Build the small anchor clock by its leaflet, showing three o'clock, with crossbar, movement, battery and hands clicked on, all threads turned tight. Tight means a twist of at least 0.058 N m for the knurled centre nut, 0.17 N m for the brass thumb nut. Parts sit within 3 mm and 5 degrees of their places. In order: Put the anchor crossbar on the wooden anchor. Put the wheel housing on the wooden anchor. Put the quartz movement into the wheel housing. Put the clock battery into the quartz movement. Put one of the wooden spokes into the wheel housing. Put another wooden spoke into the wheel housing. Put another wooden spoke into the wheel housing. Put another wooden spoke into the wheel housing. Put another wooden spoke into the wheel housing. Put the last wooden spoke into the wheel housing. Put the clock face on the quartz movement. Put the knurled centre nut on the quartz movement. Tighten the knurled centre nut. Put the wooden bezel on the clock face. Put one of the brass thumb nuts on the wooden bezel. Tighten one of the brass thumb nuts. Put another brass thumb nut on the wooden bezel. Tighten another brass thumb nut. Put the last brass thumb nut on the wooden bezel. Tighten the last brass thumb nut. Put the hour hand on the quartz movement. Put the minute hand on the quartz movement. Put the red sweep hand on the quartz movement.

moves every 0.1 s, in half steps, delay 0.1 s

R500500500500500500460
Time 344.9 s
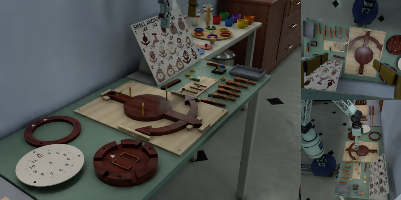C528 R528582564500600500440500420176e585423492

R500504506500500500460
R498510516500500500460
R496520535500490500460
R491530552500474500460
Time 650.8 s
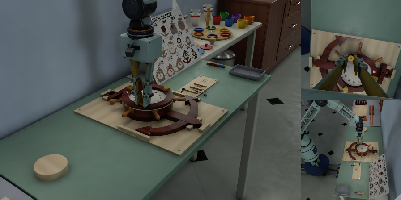C528 R493641521500600501424500564022e568481470

R503500499499580502500
R501500498500580500500
R501500498501580498500
R501500498500580500500
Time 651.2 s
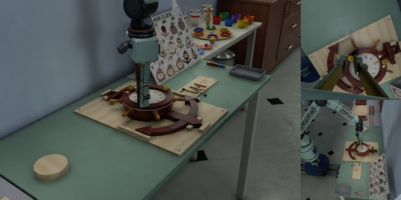C528 R493641521500600500474499597022e569481470

R503500499499580502500
R502500501500570500500
R500500500498540499500
hold
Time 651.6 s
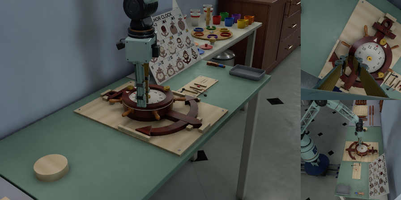C528 R493641521500600501531499595022e569481470

hold
R503500499500500500510
R503500499500500500509
hold
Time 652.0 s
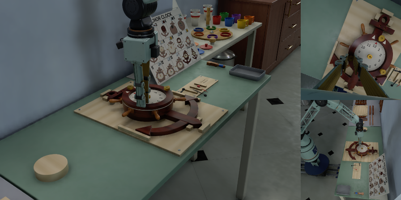C528 R493641521500600500536500593022e569481470

hold
hold
hold
R497500501500490500500
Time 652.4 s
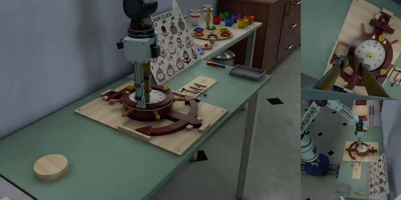C528 R494641521500600500536500593032e569481470

R499500502500460500500
R500500500500432500500
R501500498500422500500
R500500500500422500500
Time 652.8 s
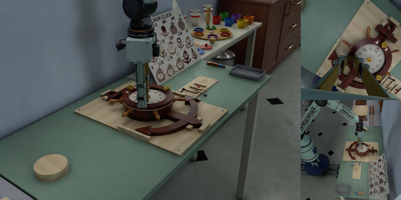C528 R493641521500600500508500600031e569481470

R500500500500422500500
R500500500500422500500
R500500500500420500500
R500500500500422500500
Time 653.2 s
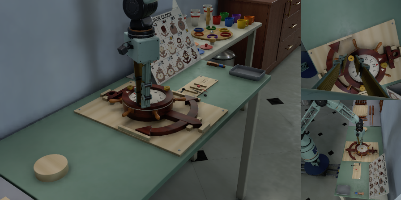C528 R493641521500600500450500587031e569481470

R500500500500422500500
R500500500500422500500
R500500500500422500500
R500500500500422500500
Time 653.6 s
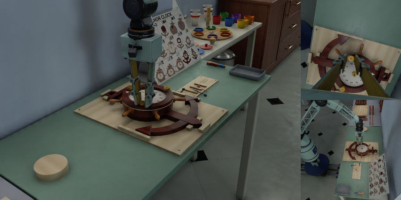C528 R493641521500600500410500543031e569481470

R500500500500422500500
R500500500500422500500
R500500500500422500500
R500500500500422500500
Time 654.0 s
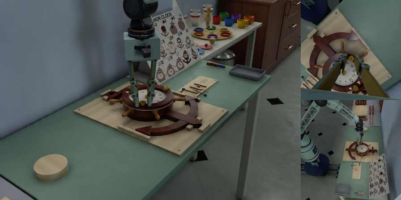C528 R493641521500600500401500484031e569481470

R500500500500422500500
R500500500500422500500
R500500500501422498500
R500500500501422498500
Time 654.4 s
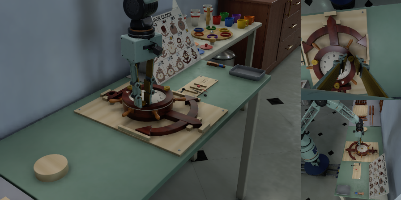C528 R493641521500600500428500431031e569481471

R500500500500420500500
R500500500500420500500
R500500500500422500500
R500500500500422500500
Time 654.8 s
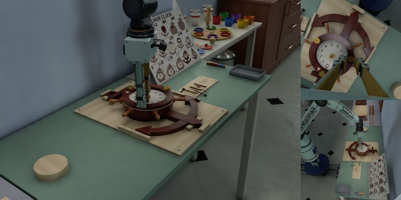C528 R493641521500600500480500402031e569481470

R500500500500422500500
R500500500500422500500
R500500500500422500500
R500500500500422500500
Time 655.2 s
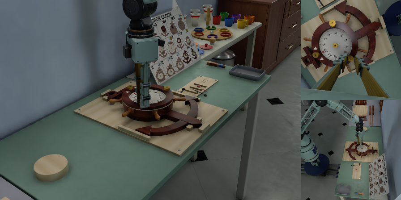C528 R493641521500600500539500408031e569481470

R500500500500422500500
R500500500500422500500
R500500500500422500500
R500500500500422500500
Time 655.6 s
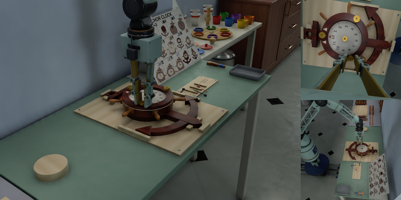C528 R493641521500600500585500447031e569481470

R500500500500422500500
R500500500500422500500
R500500500500422500500
R500500500500424500484
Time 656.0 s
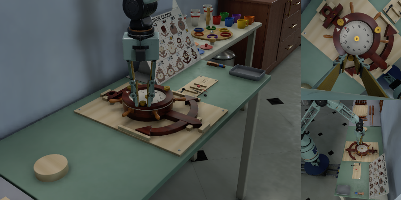C528 R493641521500600500600500504031e569481470

R500500500500448500500
R500500500500480500500
hold
hold
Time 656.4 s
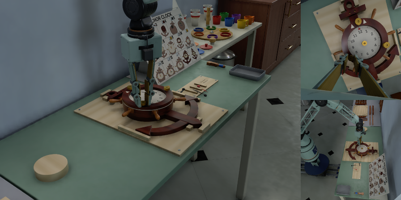C528 R493641521500600500591500542023e569481470

hold
R502500501500504500500
R502500501500528500490
R502500501500558500500
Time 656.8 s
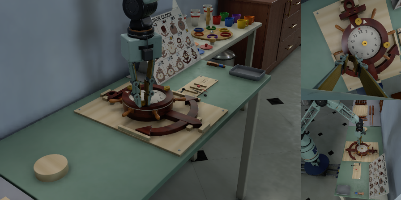C528 R493641521500600500591500540022e569481470

R502500501500576500500
R502500501500580500500
R502500501500580500500
R502500501500580500500
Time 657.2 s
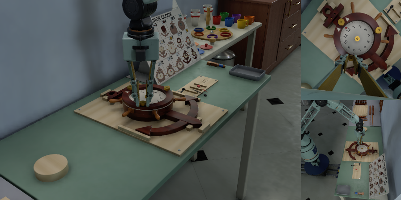C528 R493641521500600500600500490022e568481470

R502500501500580500500
R502500501500580500500
R502500501500580500500
R502500501500580500500
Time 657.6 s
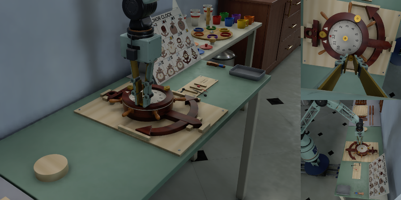C528 R493641521500600500576500436022e568481470

R503500499500580500500
R504500500500580500500
R504500500500580500500
R504500500500580500500
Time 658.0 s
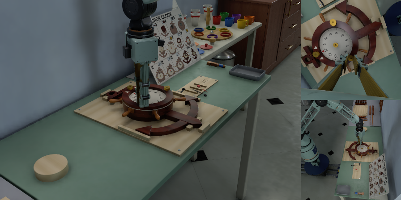C528 R493641521500600500526500403022e568481471

R503500499500580500500
R503500499500580500500
R503500499500580500500
R503500499500580500500
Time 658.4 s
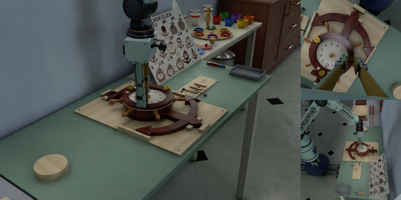C528 R493641521499600500467500406022e569481470

R503500499498578499500
R503500499498580499500
R503500499498580499500
R503500499500580500500
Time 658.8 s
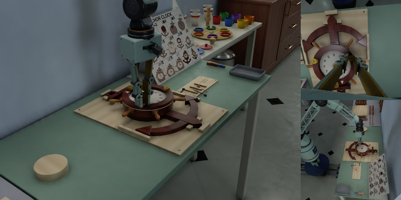C528 R493641521500600500419500441022e569481470

R503500499500580500500
R503500499498580499500
R503500499498580499500
R501500498500580500500
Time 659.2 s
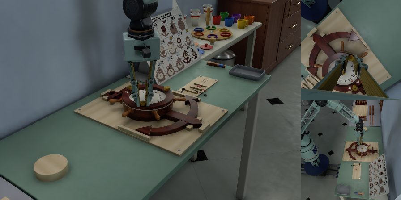C528 R493642521500600501400500498022e569481470

R501500498500580500500
R501500498500580500500
R501500498500580500500
R501500498499578502500
